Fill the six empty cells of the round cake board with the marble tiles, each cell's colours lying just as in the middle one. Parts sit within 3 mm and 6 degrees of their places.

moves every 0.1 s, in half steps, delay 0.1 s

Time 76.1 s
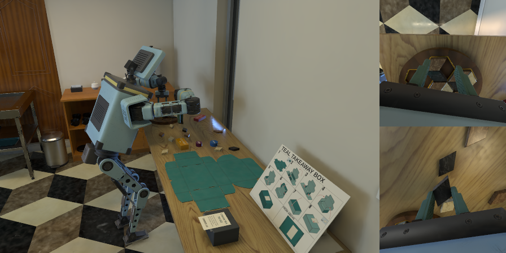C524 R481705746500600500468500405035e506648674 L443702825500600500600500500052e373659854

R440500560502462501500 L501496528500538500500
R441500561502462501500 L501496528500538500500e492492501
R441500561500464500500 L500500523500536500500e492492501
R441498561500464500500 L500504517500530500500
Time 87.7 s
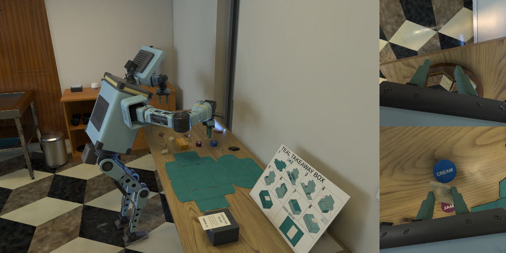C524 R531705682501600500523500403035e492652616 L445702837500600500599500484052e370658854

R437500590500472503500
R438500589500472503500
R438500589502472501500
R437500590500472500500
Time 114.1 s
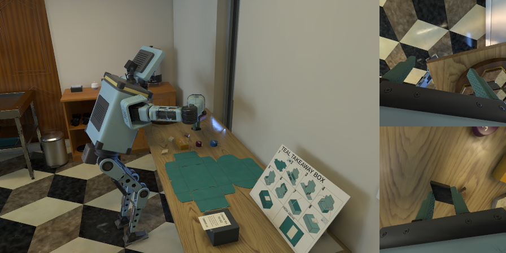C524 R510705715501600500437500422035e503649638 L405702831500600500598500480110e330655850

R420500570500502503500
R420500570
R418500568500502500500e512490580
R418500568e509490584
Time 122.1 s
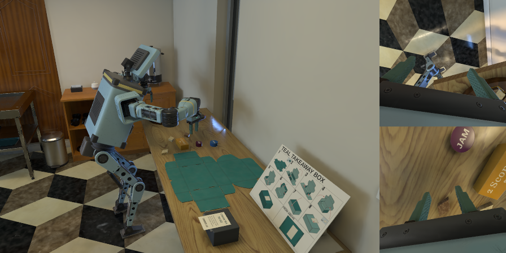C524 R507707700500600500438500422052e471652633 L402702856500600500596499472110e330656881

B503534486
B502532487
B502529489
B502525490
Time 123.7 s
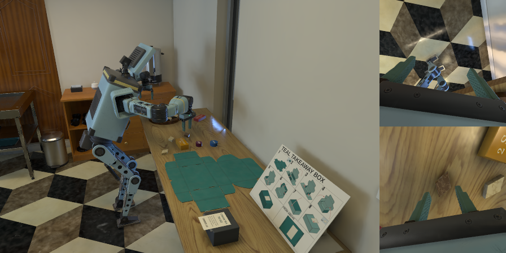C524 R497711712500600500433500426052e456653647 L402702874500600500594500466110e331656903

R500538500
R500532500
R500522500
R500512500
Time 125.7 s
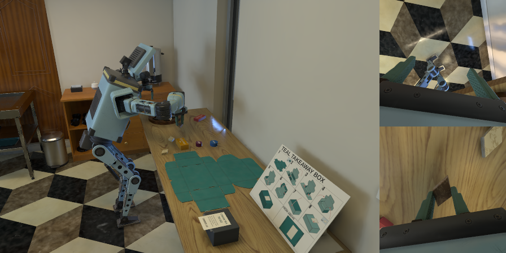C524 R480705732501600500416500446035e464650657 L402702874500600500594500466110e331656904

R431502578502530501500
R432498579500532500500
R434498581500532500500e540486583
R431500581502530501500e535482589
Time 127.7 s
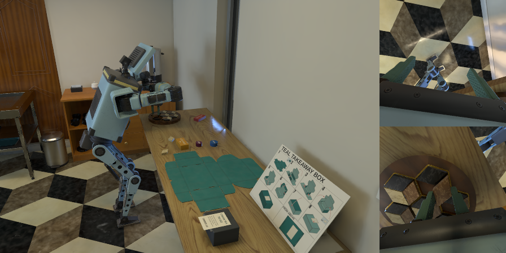C524 R434707786500600500402500520035e477645723 L402702874500600500594500466110e331655903

R501520498
R501524498
R500522500
R499516502
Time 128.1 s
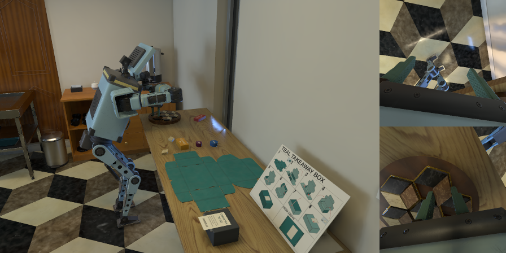C524 R434712785500600500402500521035e477648723 L402702874500600500594500466110e331655903

R499512502
hold
hold
hold
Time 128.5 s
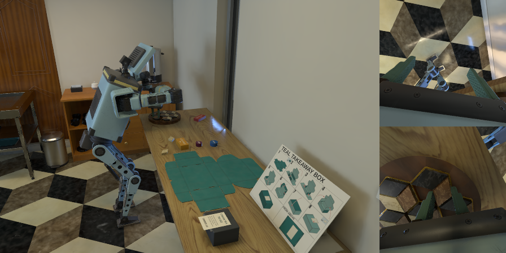C524 R434714786500600500402500521035e477649723 L402702874500600500594500466110e331655903

R500500500500500500510
R500500500500500500508
hold
hold
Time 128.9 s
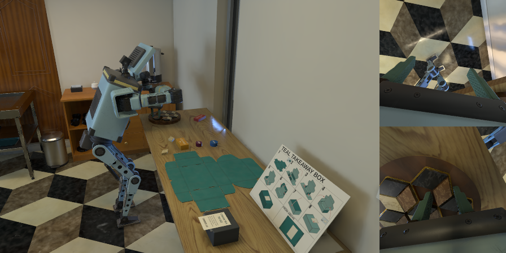C524 R434714786500600500402500521043e477649723 L402702874500600500594500466110e331655903

R501490498
R504472495
R512462481500500500509
R527464458
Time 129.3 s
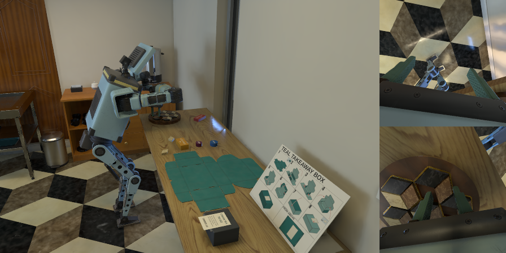C524 R435709784500600500402500521046e477646721 L402702874500600500594500466110e331655903

R539476435500498500500
R550488420
R552498411500498500500e498502383
R550500407500496500500e488504380
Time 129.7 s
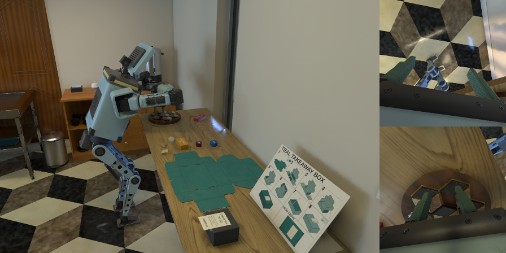C524 R445705767500600500402500520052e479645698 L402702874500600500594500466110e331656903

R546500407e478504380
R541500406499496502500e468504380
R540500405
R538500403498498499500
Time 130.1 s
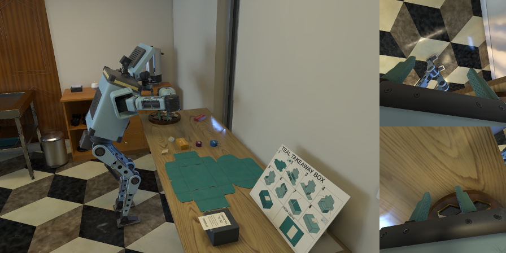C524 R455705746499600501401499517052e472647671 L402702874500600500594500466110e331656903

R535500401498498499500
R530500400498496499500
R526500399
R523500400500498500500
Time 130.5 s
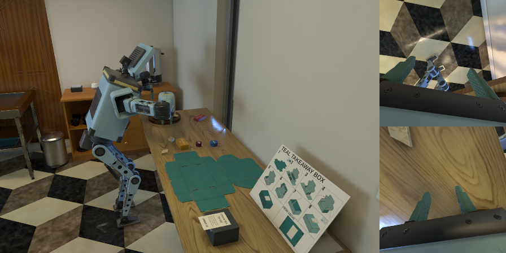C524 R461705724500600500401500515052e456651647 L402702874500600500594500466110e331656903

R522500398500496500500
R517500398
R513500397497498500500
R508500396497498500500
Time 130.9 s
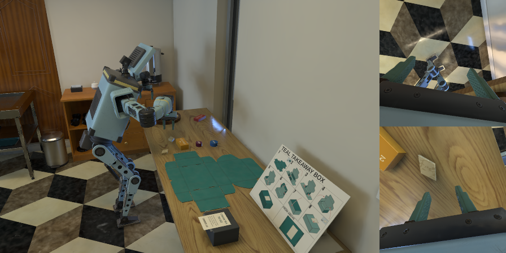C524 R465705702500600500401500513052e435655631 L402702874500600500594500466110e331656904

R507500395498496499500e400522460 Le501500498
R503500397e404526468
R500498397500496500500e407522477
R496498396e415516483
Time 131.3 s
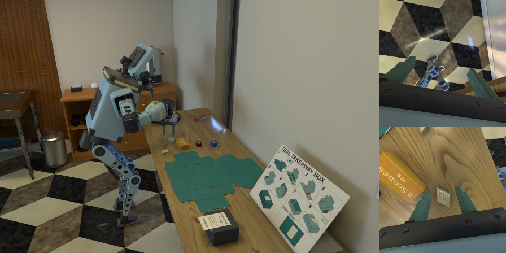C524 R466705679500600501401500510052e413660624 L402702874500600500594500466110e331656904

R493500397e417514490
R488502396498496499500e424514495
R488508403e433512499
R487518415499496502500e449508501
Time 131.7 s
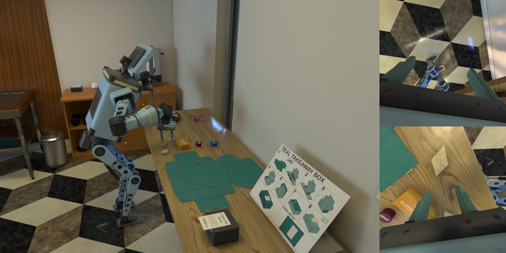C524 R464705658500600501400500508052e399662622 L402702874500600500594500466110e331655903

R490526440
R494528468498498499500
R498522489
R500510497
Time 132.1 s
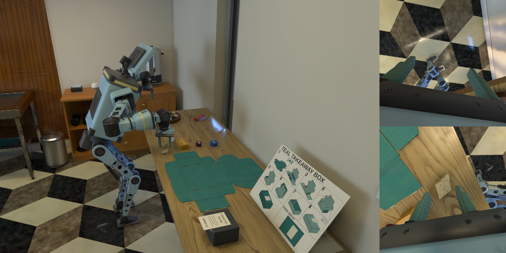C524 R462711647500600500400500506052e390663622 L402702874500600500594500466110e331656904

hold
hold
R499518502500502500500
R498534503
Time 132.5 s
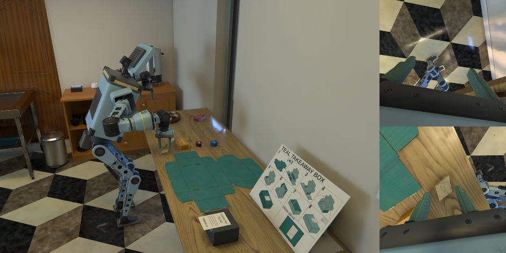C524 R462713647500600500400500507052e390663622 L402702874500600500594500466110e331656904

R498530503e502506501
R499518502
R500510500
hold
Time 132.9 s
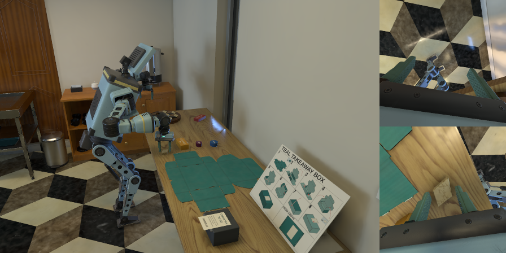C524 R462718648500600500400500507052e389664622 L402702874500600500594500466110e331656904

hold
R500500500500500500460
R500500500500500500460
R500500500500500500460
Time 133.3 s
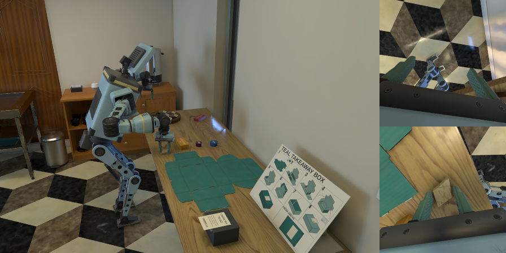C524 R462718648500600500400500507036e389664622 L402702874500600500594500466110e331656904

R500500500500500500490
R500496500500500500490
R502478501500500500490
R502456507
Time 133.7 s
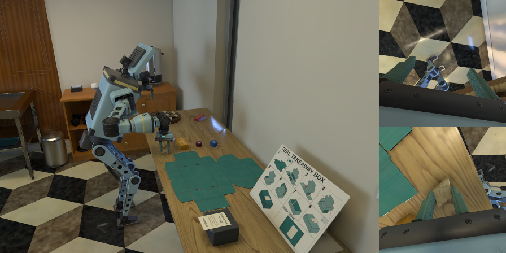C524 R462716648500600500400500507035e389663622 L402702874500600500594500466110e331656904

R505446526500496500500e523498500
R507450550499492502500e536498499
R512466577500486500500e554494498
R515484596502482501500e568490499
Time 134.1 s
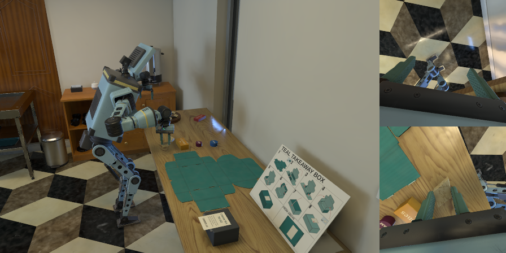C524 R464706658500600500400500501035e397662622 L402702874500600500594500466110e331656904

R513494605502480501500e580486503
R511500608500480500500e586484510
R506500608500482500500e591482516
R502500610502482501500e598480524
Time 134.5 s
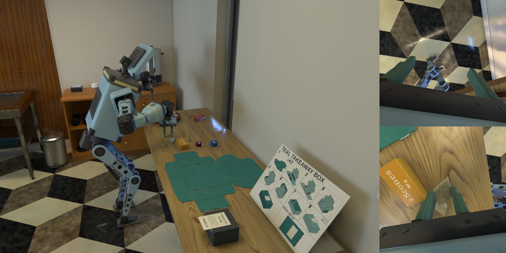C524 R466705682500600499401500486035e416659624 L402702874500600500594500466110e331656904

R501500608502480501500
R497500610503480500500
R494500608501480498500
R491500608500480500500
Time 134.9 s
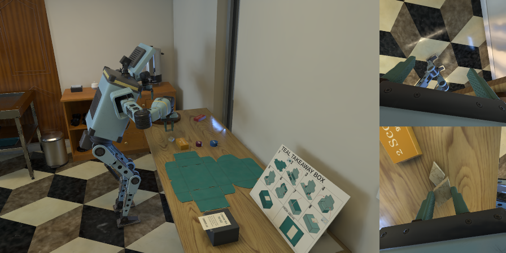C524 R465705706500600499404500471035e439654634 L402702874500600500594500466110e331656904

R488500609502480501500
R484500608502480501500e594476581
R479500607503480500500e588476596
R478498606501480498500e580480600
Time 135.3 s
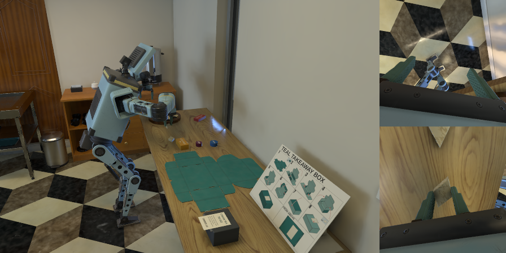C524 R462705730500600500410500457035e461649653 L402702874500600500594500466110e331656904

R473500605500480500500e572486610
R470498605502480501500e560486616
R467500603502482501500e548488619
R464500603502482501500e538490622
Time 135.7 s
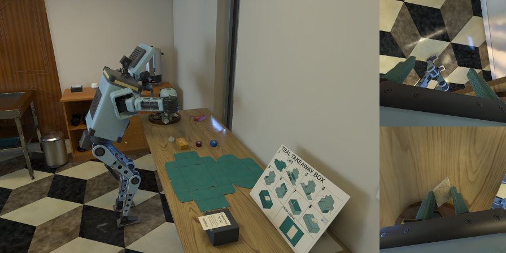C524 R455705753500600500417500444035e475646679 L402702874500600500594500466110e331656904

R461500601500480500500e530496620
R460500600501480498500e517496623
R460500593503480500500e507498610
R464504578502480501500e500502593
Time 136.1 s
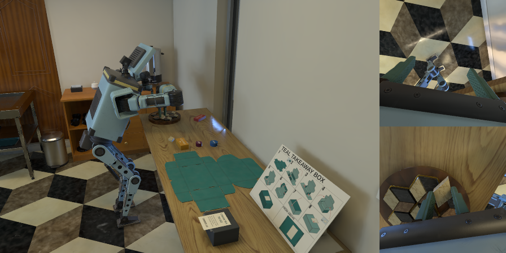C524 R447706772500600499425500434035e479645700 L402702874500600500594500466110e331656904

R473508552502484501500e497506563
R483512530500490500500e499506534
R494508511501494498500
R499504502
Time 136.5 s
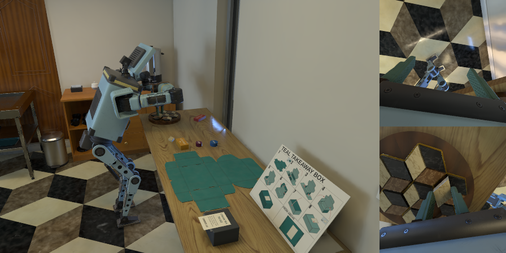C524 R442708783500600500433500426035e478646716 L402702874500600500594500466110e331656904

hold
hold
hold
R502508501
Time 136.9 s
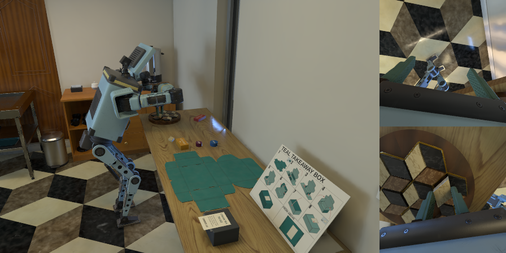C524 R442708783500600500433500426035e478646715 L402702874500600500594500466110e331656904

R502516501500502500500
R502520501
R500518500
R500512500
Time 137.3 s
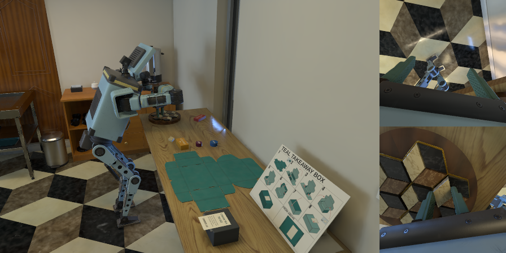C524 R443711783500600500432500426035e479648716 L402702874500600500594500466110e331656904

hold
hold
hold
R500500500500500500510
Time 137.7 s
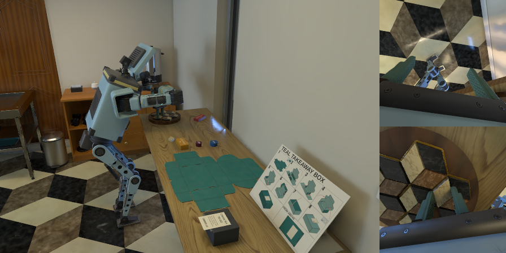C524 R443712783500600500432500426035e479649716 L402702874500600500594500466110e331656904

R500500500500500500508
hold
hold
R500490497
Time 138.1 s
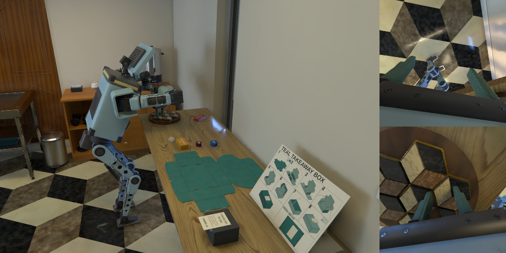C524 R443712783500600500432500426043e479649716 L402702874500600500594500466110e331656904

R503472492
R512466474500500500509
R524474445
R534484423500502500500
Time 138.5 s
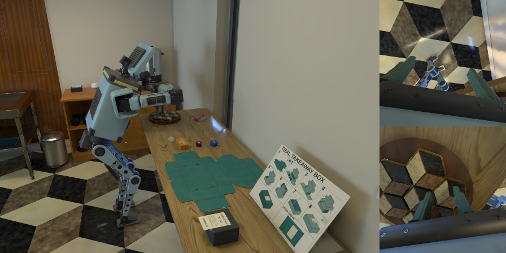C524 R445706777500600500432500426052e479646708 L402702874500600500594500466110e331656904

R540492407e492494391
R539498402499504502500e484498382
R536500399499504502500e473504379
R536500399500504500500
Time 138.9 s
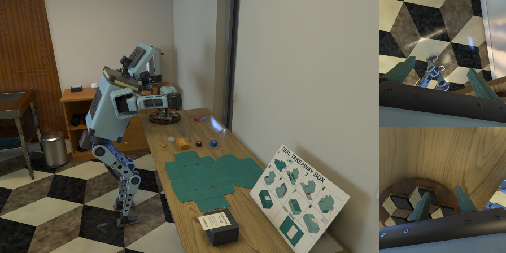C524 R454705756500600500431500428052e476646682 L402702874500600500594500466110e331656903

R536500397
R533502397498502499500
R532500399498504499500
R530500397
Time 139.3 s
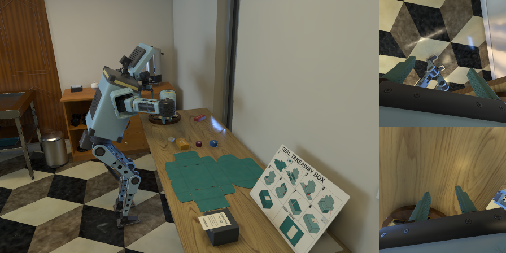C524 R461705733500600501429500430052e463650656 L402702874500600500594500466110e331655903

R527500395499504502500
R525500394
R524500395498504499500
R522508401
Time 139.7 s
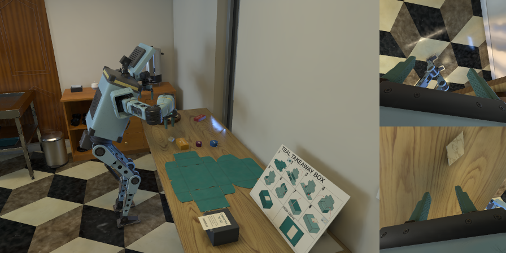C524 R466705713499600501427500431052e448653640 L402702874500600500594500466110e331655903

R518518413498504499500
R513526437
R507530465
R504524485500502500500
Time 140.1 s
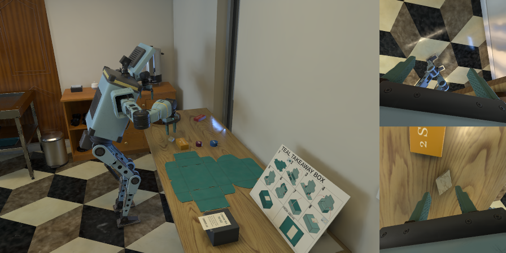C524 R469710695500600500426500433052e431655629 L402702874500600500594500466110e331655903

hold
hold
hold
R500518500500502500500
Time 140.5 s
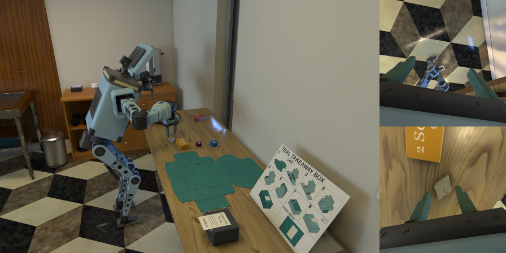C524 R470712695500600500425500434052e430656629 L402702874500600500594500466110e331655904

R500532500500504500500
R500528500
R500518500
R500510500
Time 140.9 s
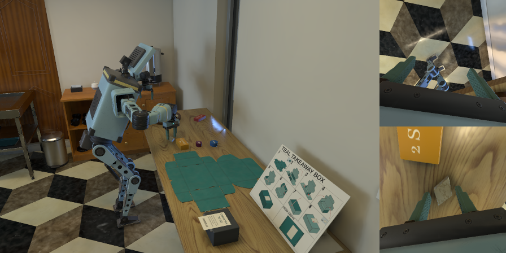C524 R470717695500600500424500435052e430656629 L402702874500600500594500466110e331655904

R500504500
hold
hold
R500500500500500500460
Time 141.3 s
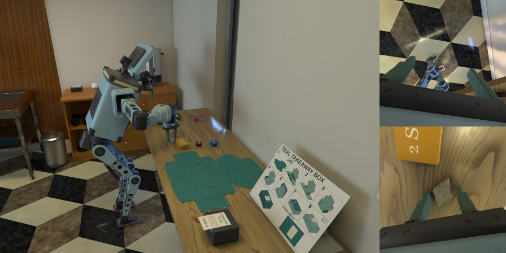C524 R470718695500600500424500435052e430656629 L402702874500600500594500466110e331655904

R500500500500500500460
R500500500500500500460
R500500500500500500490
R500496500500500500490
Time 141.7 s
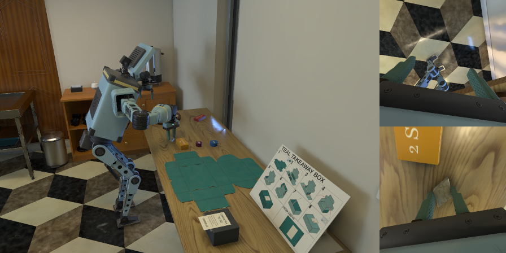C524 R470718695500600500424500435035e430656629 L402702874500600500594500466110e331655904

R500478500500500500490
R499458504
R495448524
R491450548499498502500
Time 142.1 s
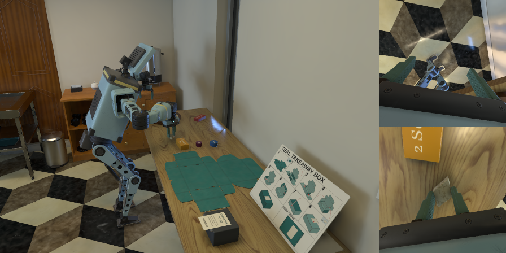C524 R469710697500600500424500435035e432655630 L402702874500600500594500466110e331655904

R486464572
R480482593500496500500e584482551
R477494603e591478566 Le499504502
R477498603500498500500e592478577
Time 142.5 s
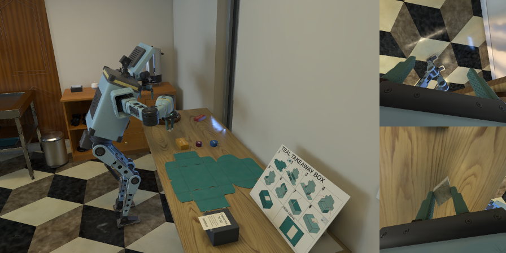C524 R465705716500600500426500433035e449652641 L402702874500600500594500466110e331655903

R473500602500496500500e588480586
R473498602
R472502604502496501500
R470502603
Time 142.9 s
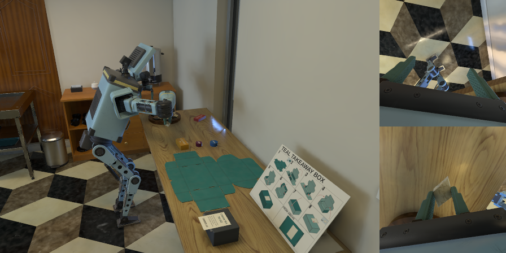C524 R459705739500600499427499431035e467648663 L402702874500600500594500466110e331656904

R468500601502498501500e553486615
R468498601502496501500e542486620
R466498602e532488620
R465500599501496498500
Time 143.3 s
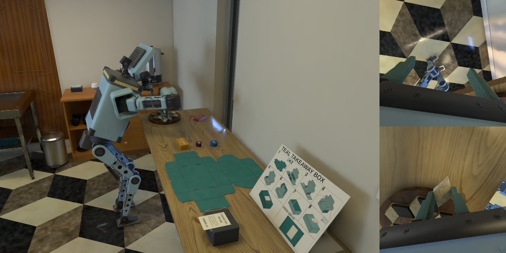C524 R452705761499600499429499430035e477645689 L402702874500600500594500466110e331656904

R465502599501496498500
R464500601
R462498599502498501500
R462500597502496501500e486496608
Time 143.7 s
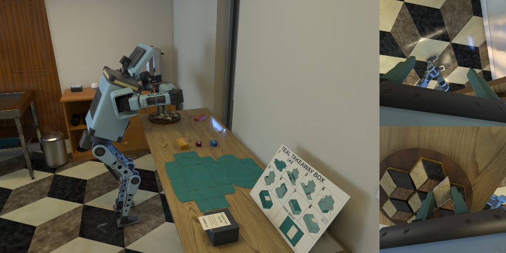C524 R444705783500600499430499428035e478645715 L402702874500600500594500466110e331656904

R464502588500496500500e482494597
R468504576501496498500
R477508553
R487512530502498501500
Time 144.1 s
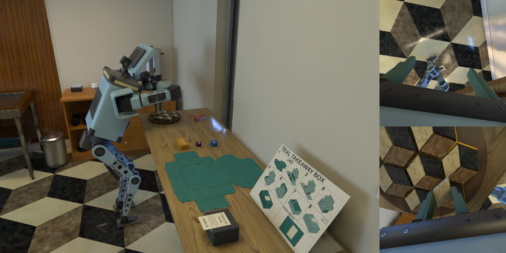C524 R437706800500600499432500426035e474645733 L402702874500600500594500466110e331656904

R496510512
hold
hold
hold
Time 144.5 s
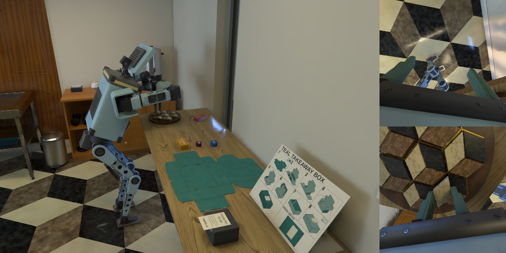C524 R437708801500600500433500426035e474646735 L402702874500600500594500466110e331656904

R501508498
R500516500
R498518499
R500518500
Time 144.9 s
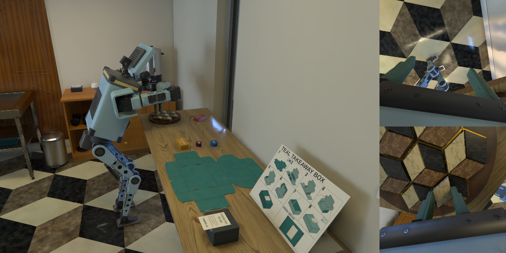C524 R436711801500600500433499426035e474648735 L402702874500600500594500466110e331656904

hold
R500502500
hold
hold
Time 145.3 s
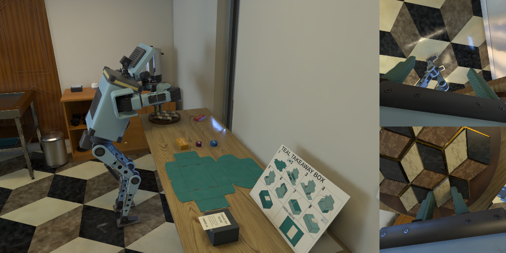C524 R437712801500600500433500426035e474649735 L402702874500600500594500466110e331656904

R500500500500500500510
R500500500500500500508
hold
hold
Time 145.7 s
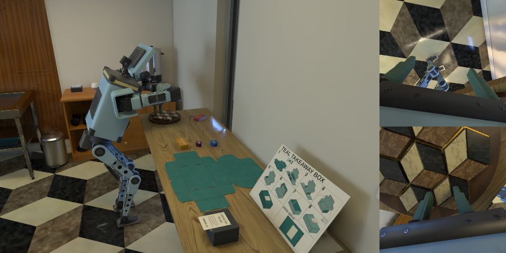C524 R437712801500600500433500426043e474649735 L402702874500600500594500466110e331656904

R500490497
R503474492
R509464474500500500509
R520466447
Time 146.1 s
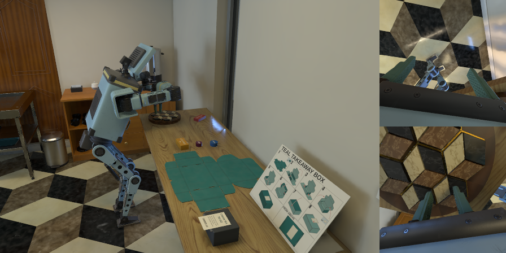C524 R437708800500600500433500426043e474647734 L402702874500600500594500466110e331656904

R528470423
R532470409e515480404
R532468404498500499540e510478397
R533464407498500499540e504480392
